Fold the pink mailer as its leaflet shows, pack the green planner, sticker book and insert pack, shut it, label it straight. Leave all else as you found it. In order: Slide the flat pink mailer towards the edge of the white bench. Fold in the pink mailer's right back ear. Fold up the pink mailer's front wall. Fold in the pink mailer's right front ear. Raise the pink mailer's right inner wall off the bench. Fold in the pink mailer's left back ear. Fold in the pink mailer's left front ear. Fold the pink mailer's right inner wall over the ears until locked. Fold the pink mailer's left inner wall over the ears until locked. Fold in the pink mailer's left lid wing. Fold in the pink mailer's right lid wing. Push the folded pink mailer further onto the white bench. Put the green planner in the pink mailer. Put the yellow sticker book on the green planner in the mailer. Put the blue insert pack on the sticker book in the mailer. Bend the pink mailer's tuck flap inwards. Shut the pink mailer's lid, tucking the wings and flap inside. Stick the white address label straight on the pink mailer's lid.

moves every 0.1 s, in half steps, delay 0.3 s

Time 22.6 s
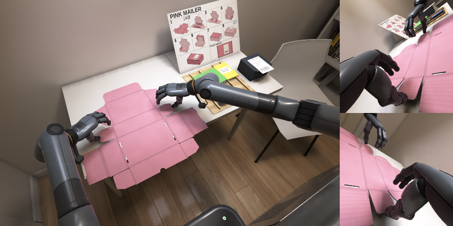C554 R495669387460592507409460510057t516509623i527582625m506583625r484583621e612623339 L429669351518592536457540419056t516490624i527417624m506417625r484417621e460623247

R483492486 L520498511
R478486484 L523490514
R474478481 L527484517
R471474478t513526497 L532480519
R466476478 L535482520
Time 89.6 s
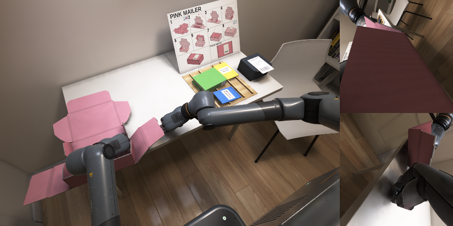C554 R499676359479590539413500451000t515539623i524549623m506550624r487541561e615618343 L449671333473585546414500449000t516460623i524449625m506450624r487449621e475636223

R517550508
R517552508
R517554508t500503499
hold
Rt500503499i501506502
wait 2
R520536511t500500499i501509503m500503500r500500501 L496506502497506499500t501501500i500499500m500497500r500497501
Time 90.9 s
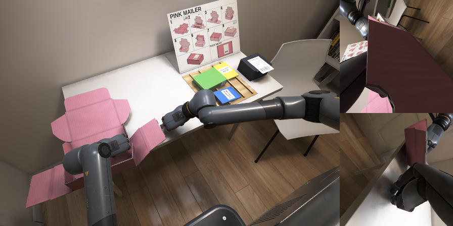C554 R501675360481590538413502452009t515532623i524558626m506557625r487541563e616617344 L449672333477587545411500454006t517466623i524443625m506443625r487443622e474635224

R587442484485500505500t501498500i501505499 L473500479467496484500i500495499
R593444483483500507500 L470500480466494482500m500496500
R596450484483500507500t501501501i500499500 L468502486466492482500
R597456482485498511500 L468504488469492485500
R604472479491496519500i500499500 L474510490476494489500
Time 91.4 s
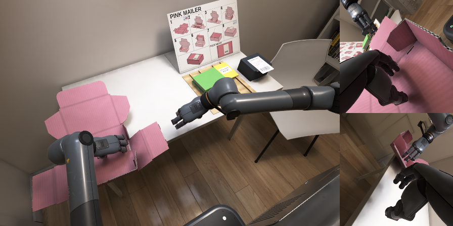C554 R518661358479593529412495452059t516508623i527585625m506582625r487540567e632609345 L443673327490597523409501458055t517489624i527417625m506418625r484417621e465629231

R606488478498494525500t500501500 L483516492483498492500
R592496482500496524500i500499500 L494516496
R568500490500498520500t500501500 L500514500
R535502496500498511500 L500516500
hold
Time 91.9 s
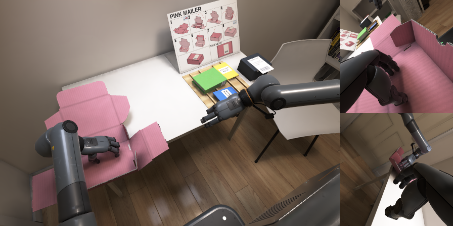C554 R544653352463590521416477451057t516510624i527584625m506583625r487540567e660587336 L437675324501600501411502454056t517490624i527417625m506417625r484417621e460623242

R497502503500500500500 Lt500499499
hold
hold
Lt500499500
Li500501500
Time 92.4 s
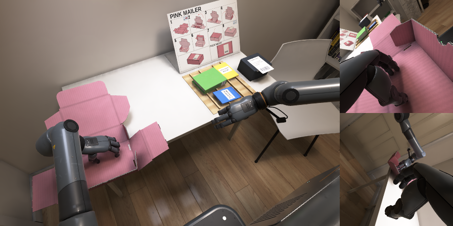C554 R551653351456587521418471451056t516510624i527583625m506583625r487540567e666579330 L437675324500600500411501454057t517490623i527417625m506417625r484417621e460623242

hold
R496502502
L500514500t500498501
L499514498
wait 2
L509514505501498497500
L521514513
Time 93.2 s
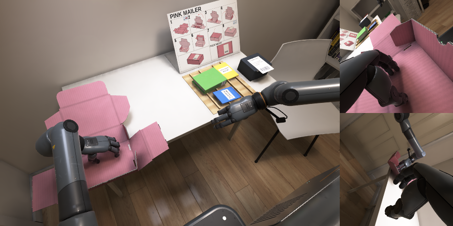C554 R551653351456587521418471451056t516510624i527583625m506583625r487540567e666580331 L437675324500600501411501454056t517490624i527417625m506417625r484417621e460623242

L534514522501498497500
L544514531t500497500m500499500
L548514536501498497500t500493500i500502500m500499500
L550514535t501489500i500503500m500501500
L547514534501498497500t501487500
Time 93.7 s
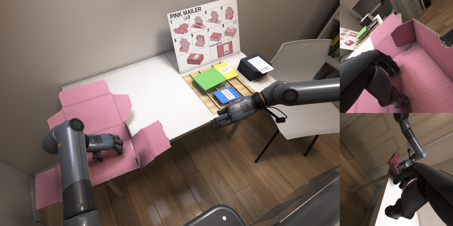C554 R550653351456587521418471451056t516510624i527583625m506583625r487540567e666580331 L441675327500600500412500452059t517494624i527419624m506419624r484417621e461624243

L549514533501498497500t501488500
L549514533501498497500t501491500i500498500m500499500
L549514533501496497500i500497500m500498500
L549514533t501495500i500496500
L547514534503498497500
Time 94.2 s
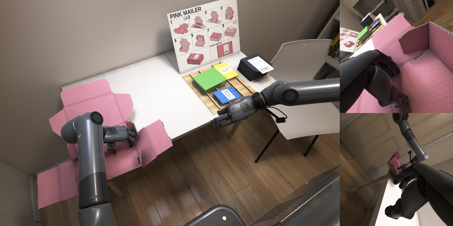C554 R550653351456587521418471451056t516510624i527583625m506583625r487540567e666580331 L453675336500600500413500450054t516492624i526423624m506420624r484418621e464626247

L547514534503498497500t500496500
L547514532501498497500t500496500i500498500m500499500
L547514532501498497500
L547514532501496497500
L540514526
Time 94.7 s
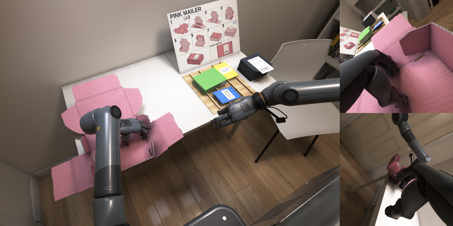C554 R551653351456587521418471451056t516510624i527583625m506583625r487540567e666580330 L464676344500600500414500448057t516493623i527420624m506419624r484419621e468628251

L530514520
L517514510m500498501
hold
hold
L515512509t501496500
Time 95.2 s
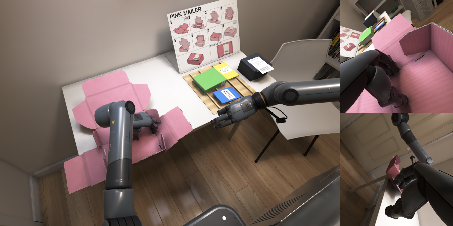C554 R551653351456587521418471451056t516510624i527583625m506583625r487540567e666580330 L473676351500600500416500446057t516493623i527420624m506419624r484419621e471629256

L525512517501498497500
L533512525
L540510531501498497500
L543508534501498497500
L540508533501496497500
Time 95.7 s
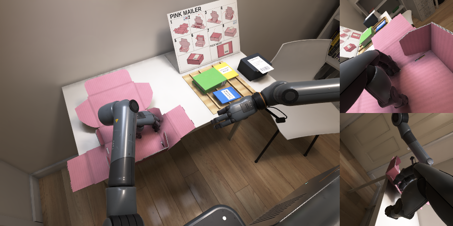C554 R550653351456587521418471451056t516510624i527583625m506583625r487540567e666580331 L476676353500600500416500445058t516493623i527420624m506419624r484418621e472629257

L534506529
L527506521
L516502511
L505496502
L492492491
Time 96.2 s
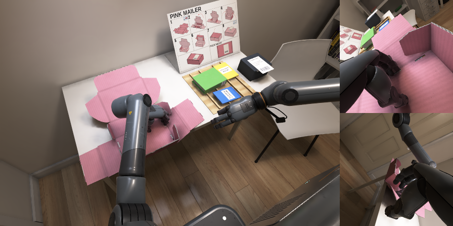C554 R551653351456587521418471451056t516510624i527583625m506583625r487540567e666580330 L486675361501600500417501444058t516493623i527418624m506418624r484418621e476629263

L478490479
L468492466500502500500
L460498458500504500500
L458502459
L462506462500502500500
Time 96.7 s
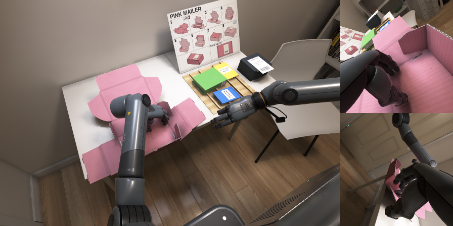C554 R551653351456587521418471451056t516510624i527583625m506583625r487540567e666580330 L484674359501600501417501444056t517490623i527418624m506417625r484417621e476629262

L474514474500502500500
L488522488
L494522496
L497528497
hold
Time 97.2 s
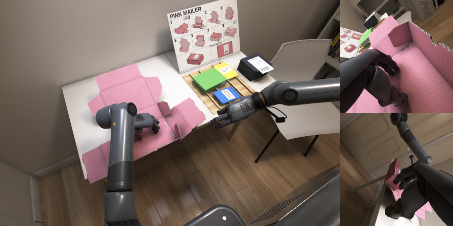C554 R550653351456587521418471451056t516510624i527583625m506583625r487540567e666580331 L475675350501600501416502446055t517489623i527418624m506417625r484417621e472630254

L497528497t499501501i500499500
Lt499502501
Li500499501
R498504505500500500500 Lt499502501
R498522510502500506500e500520496
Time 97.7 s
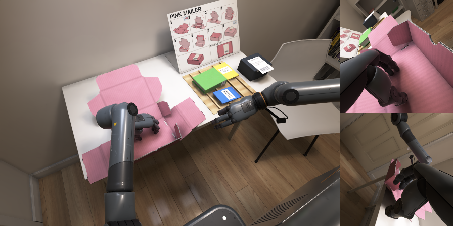C554 R551653351456587521418471451056t516510624i527583625m506583625r487540567e666580330 L475675350500600501416501446054t517489623i527418624m506417624r484417621e472630254

R499546513506500515500e504552483 Li500499500
R502570519508498523500e507598460 Lt499503501
R502586525510498528500e499632437
R494580535511500526500e483626440
R483564540511500519500e467598464 L497530497500502496500t499504500
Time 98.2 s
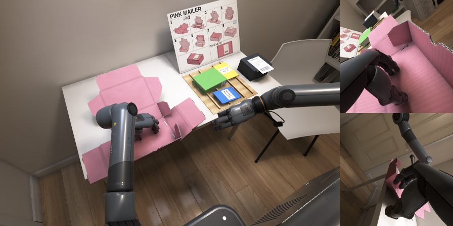C554 R551659352449583524421466449056t516510624i527583625m506583625r487540567e667585329 L475675350500600501416500446054t517488624i527417625m506417625r484417621e472630254

R467528539506498508500
R456494534501496502500
R453462518497494499500 Li500498500m500499500
R455442496494492496500
R452438484488492497500 Lt498504500
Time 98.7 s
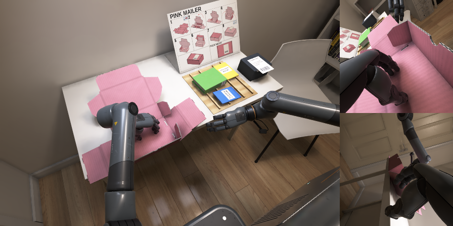C554 R546673361435571528429457445056t516510624i527583625m506583625r487540567e661613319 L475675350499600501416500446055t517489624i527418625m506417625r484417621e472630255

R444446481481492497500
R437454481477494497500e470482546
R435460480472494497500
R436472482469496494500
R435482485468496492500m500501500
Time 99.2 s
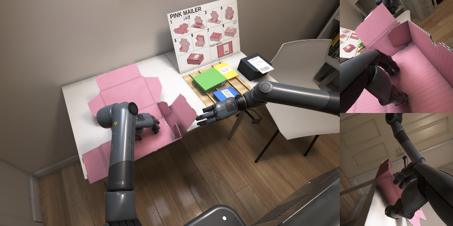C554 R533659358435574516432452445056t516510624i527583625m506583625r487540567e656609329 L475675350499600501416500446055t517489624i527418625m506417625r484417621e472630255

R434490489471498493500 Li500497500
R442496492476498491500 Lt497504499
R469494498484500489500
R500490509493504490500e500468520 Lm500499500
R528486518501504487500e523454512 Lt497504500
